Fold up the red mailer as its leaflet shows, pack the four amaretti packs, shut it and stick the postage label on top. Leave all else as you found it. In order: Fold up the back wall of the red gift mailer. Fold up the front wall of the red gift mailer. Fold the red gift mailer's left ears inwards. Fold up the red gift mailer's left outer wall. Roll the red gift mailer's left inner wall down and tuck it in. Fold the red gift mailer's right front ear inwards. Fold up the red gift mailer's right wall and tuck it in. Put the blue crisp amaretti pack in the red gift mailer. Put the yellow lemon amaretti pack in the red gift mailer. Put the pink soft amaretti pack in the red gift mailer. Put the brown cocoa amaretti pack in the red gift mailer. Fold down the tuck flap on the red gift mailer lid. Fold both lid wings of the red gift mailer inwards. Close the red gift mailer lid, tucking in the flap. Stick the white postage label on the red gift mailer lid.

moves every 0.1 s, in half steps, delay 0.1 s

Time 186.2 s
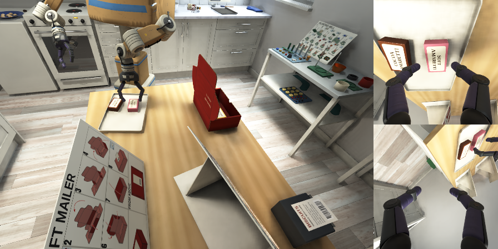C544 R349610473532566432580443481060t500461646i500538647e291578561 L437641439503597474599500510064t500540646i500459646e476565491

L498526502t500495500i500505500
L501510504t500495500i500505500
Lt500495500i500505500
Lt500495500i500505500
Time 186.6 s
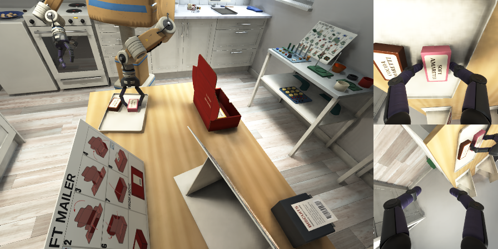C544 R349610473532566432580443481060t500461646i500538647e291578561 L436646439502597474600500510053t500534646i500465646e476568492

Lt500495500i500505500
Lt500501500i500501500
Lt500496499i500507499
Lt500490497i500516496
Lt500483496i500523494
L500494502i500522494
L503466506t500484496i500523493
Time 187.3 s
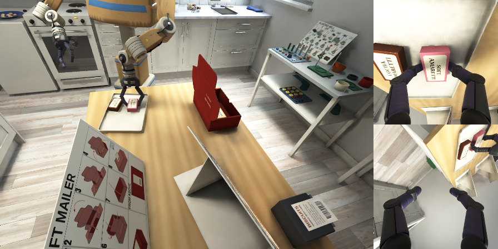C544 R350610473532566432580443481060t500461646i500538647e291578561 L436646439502597474600500510044t500530645i500469646e476568493

L507424507500498500500
L520414515498498500500e526454474
L539432529e558424465
L559450546e575416471
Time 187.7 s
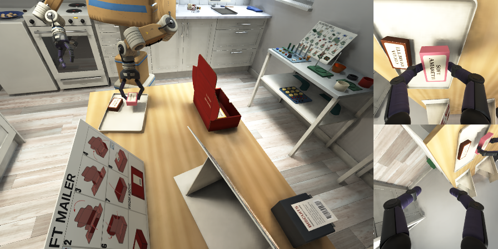C544 R349610473532566432580443481060t500461646i500538647e291578561 L438634440502596473599501510044t500530645i500469646e480564490

L575462558506498499500e583428488
L582470565506496499500e584448506
L585474566e584456518
L585476566504498499500e583464528
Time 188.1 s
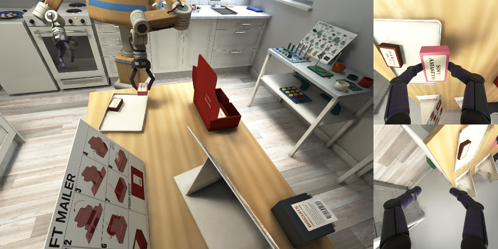C544 R350610473532566432580443481060t500461646i500538647e291578561 L452626451503596473599501512044t500530646i500469646e498549488

L584478564504498499500e580462535
L587482566502496500500e581464545
L585484566e579470555
L585484568502498500500e574466562
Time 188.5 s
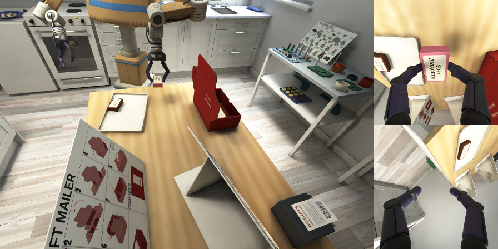C544 R350610473532566432580443481060t500461646i500538647e291578561 L470622464503596473599501514044t500530645i500469646e517541496

L584484564502498500500
L584484562502496500500
L586486560
L587486554502498500500
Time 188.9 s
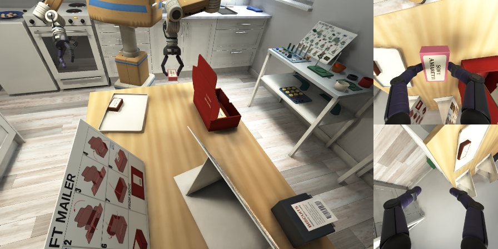C544 R350610473532567432580443481060t500461646i500538647e291578561 L489619478504596474599501516044t500530645i500469646e534534512

L592486547502496500500
L595488539500496500500
L599490524500496500500
L598490504500496500500
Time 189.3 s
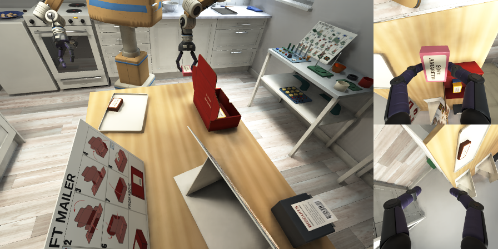C544 R350610473532567432580443481060t500461646i500538647e291578561 L509617488504597475598500518044t500530646i500469646e544526536

L592494476500494500500
L578500450500494500500
L558504425500494498500
L541508411
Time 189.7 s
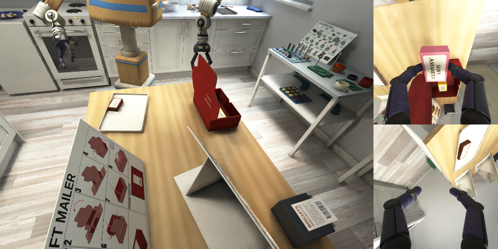C544 R350610473532567432580443481060t500461646i500538647e291578561 L529616483505597475598501522044t500530646i500469646e546522544

L532512404498496498500
L526516405498494498500
L523522408500494498500
L521532412500496498500
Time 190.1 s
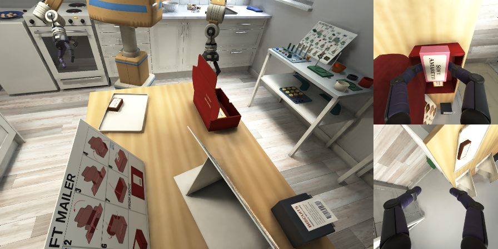C544 R350610473532567432580443481060t500461646i500538647e291578561 L538620463505597475597501525044t500530646i500469646e542529529

L517554425498496498500e453538416
L512574446
L504586471
L499590492
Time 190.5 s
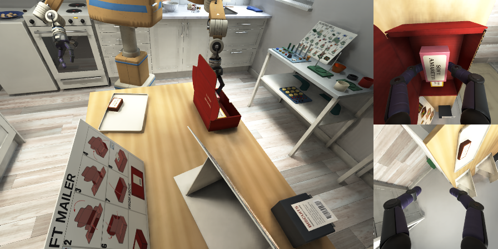C544 R350610473532567432580443481060t500461646i500538647e291578561 L542631446506597476596501528044t500530646i500469646e533537512

L496562503
L495534505
L494514503
L496502503
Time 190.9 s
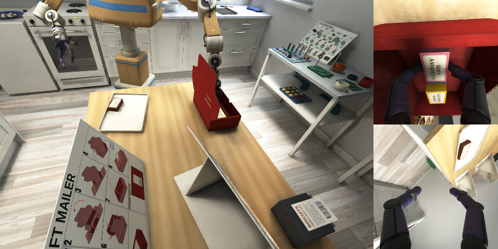C544 R350610473532567432580443481060t500461646i500538647e291578561 L543646445506597475596501528044t500530646i500469646e527546507

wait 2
Lt500490498i500515497
Lt500498500i500504500
Lt500502500i500499500
Lt500503500i500497500
Lt500507500i500494500
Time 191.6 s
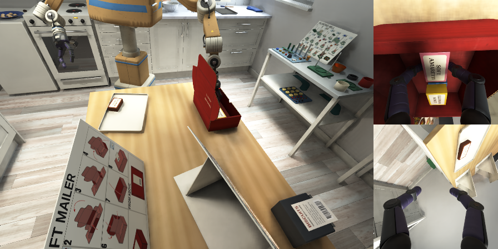C544 R350610473532567432580443481060t500461646i500538647e291578561 L542646445507597475596500528048t500532646i500468646e527546507

Lt500515500i500485500
Lt500512500i500488500
Li500493500
Lt500501500
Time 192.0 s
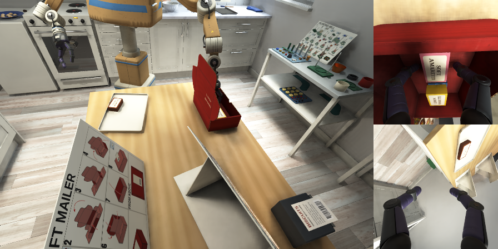C544 R350610473532567432580443481060t500461646i500538647e291578561 L542647445507597475596500528073t500545646i500455647e526546507

hold
L498494502
L498490502
L499474504
L497434505
L495402509
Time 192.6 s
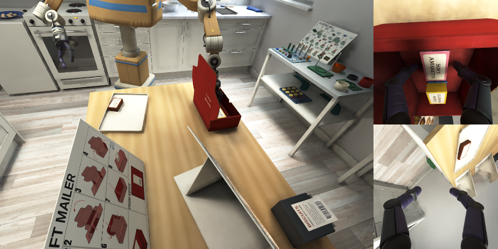C544 R350610473532567432580443481060t500461646i500538647e291578561 L543645445507597475596500528074t500545646i500455647e528545507

L492396527497504507500
L487406548496508513500
L483428573492512517500
L475450593489514522500
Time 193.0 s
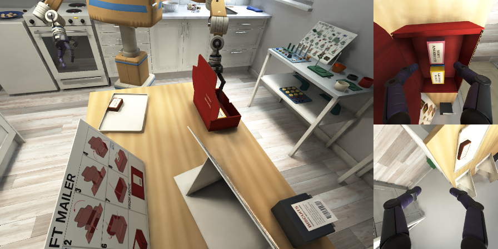C544 R350610473532567432580443481060t500461646i500538647e291578561 L541624450502596472597505525074t500545646i500455647e538533519

L467464602485516524500
L451476596485518522500e524462606
L426486574487518518500
L403492545488516514500
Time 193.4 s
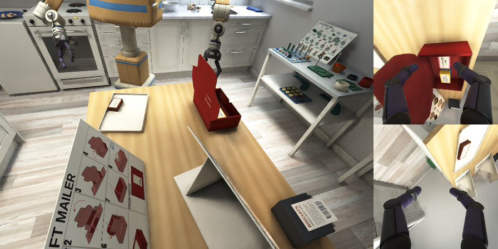C544 R350610473532567432580443481060t500461646i500538647e291578561 L534616470486592464597520513074t500545646i500455647e546523543

L394498520491512507500
L391502500494508501500
L391504488496506499500
L390504482495506497500
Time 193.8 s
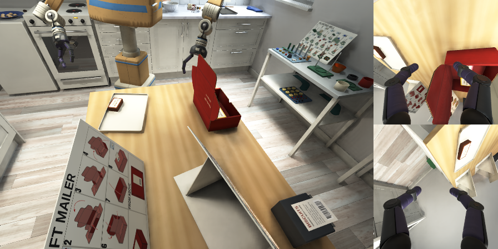C544 R350610473532567432580443481060t500461646i500538647e291578561 L512616474478589459597526503074t500545646i500455647e546523545

L394506477497506494500
L393506471497506494500
L394506467497504494500
L398508467499502492500e443538389
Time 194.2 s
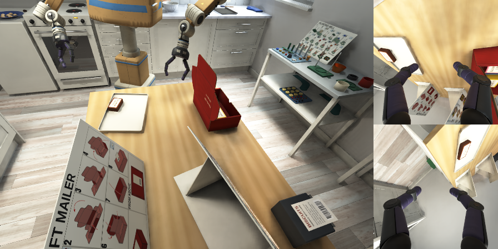C544 R350610473532567432580443481060t500461646i500538647e291578561 L488618468479588458597522498074t500545646i500455647e542530528

L393508463499502490500e426534380
L397506461499502490500
L399508462501504492500
L397508463501504492500
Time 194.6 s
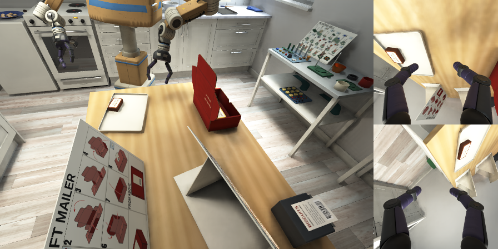C544 R350610473532567432580443481060t500461646i500538647e291578561 L466621460484589458599516496074t500545646i500455647e527538505

L397508463499502490500
L395508463499502490500
L395508463499502490500e375508446
L398510465499502490500e377506460
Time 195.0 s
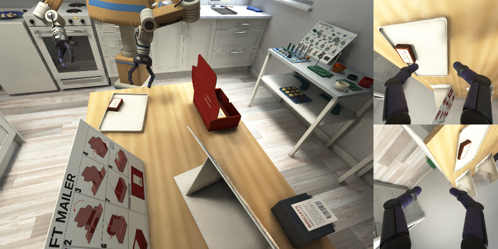C544 R350610473532567432580443481060t500461646i500538647e291578561 L444623451488590458599510493074t500545646i500455647e503542488

L397510463499502492500e377508474
L402516464499504492500e377512488
L408526467499504492500e381514499
L427530472499502494500e398516509
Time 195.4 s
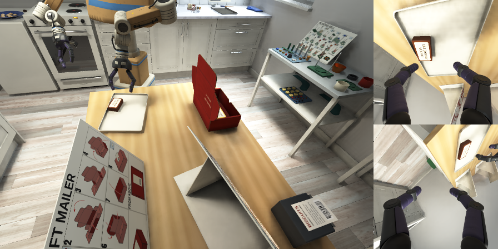C544 R349610473532567432580443481060t500461646i500538647e291578561 L422627442494591458600503492074t500545646i500455647e476544482

L461518485e443510508
L492504497
hold
hold
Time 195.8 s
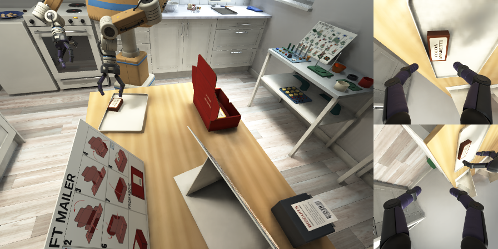C544 R349610473532566432580443481060t500461646i500538647e291578561 L412631438496591458600500491074t500545646i500455647e463546483

hold
hold
L504500501
L506500501
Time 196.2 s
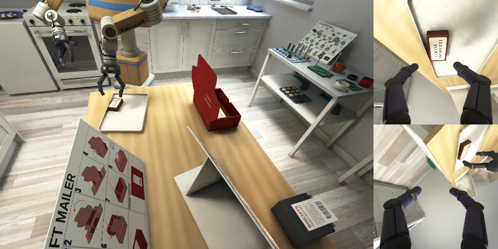C544 R349610473532566432580443481060t500461646i500538647e291578561 L412631438496591458600500491074t500545646i500455647e463546483

hold
L505498503
hold
hold
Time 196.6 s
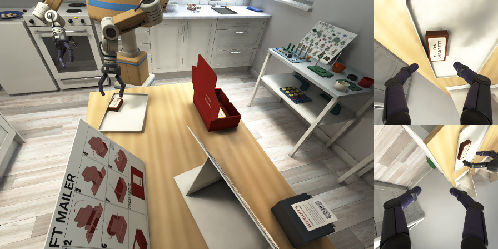C544 R349610473532566432580443481060t500461646i500538647e291578561 L413632438496591458600500491074t500545646i500455647e464546483

L506530511t500495500i500505500
L507562519
L507562517t500495500i500505500
L505546507t500495500i500505500
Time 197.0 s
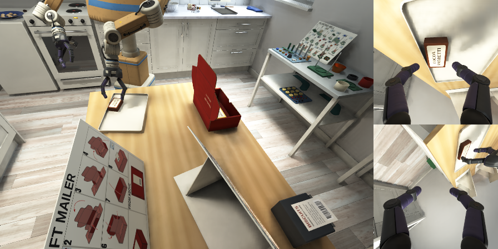C544 R349610473532566432580443481060t500461646i500538647e291578561 L413638440496591458600500491067t500542646i500458647e463550484

L503522504t500495500i500505500
Lt500495500i500505500
L503498504t500495500i500505500
Lt500495500i500499500
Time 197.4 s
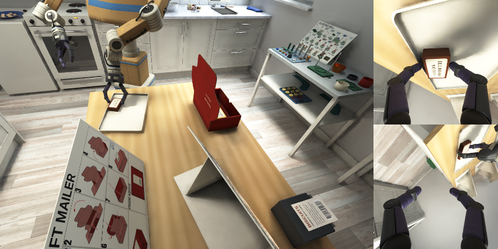C544 R349610473532566432580443481060t500461646i500538647e291578561 L413645441496591458600500491057t500536646i500463647e463554486

Lt500495500i500499500
Lt500495500
L502498502t500495500
Lt500495500
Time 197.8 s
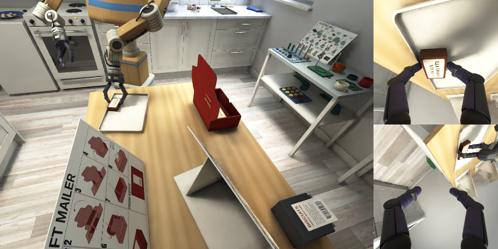C544 R349610473532566432580443481060t500461646i500538647e291578561 L414645441496591458600501491051t500530646i500463647e463554486

Lt500495500
L502492502t500497499i500506499
L507454507t500492497i500516497
L520416513t500487495i500525494
